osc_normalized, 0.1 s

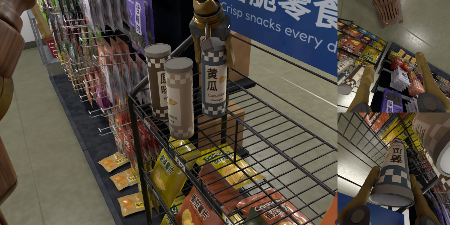R 566 -452 188, 34 -5 -94, 13 99 0, 67. L 430 -9 284, 0 1 -100, 0 100 1, 100. Camera -195 -597 533, 78 29 -55, 31 -95 -7

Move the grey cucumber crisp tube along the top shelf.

[-0.121, -0.036, 0.003, -0.001, 0.004, 0.003, -0.30, 0.000, 0.000, 0.000, 0.000, 0.000, 0.000, -1.00]
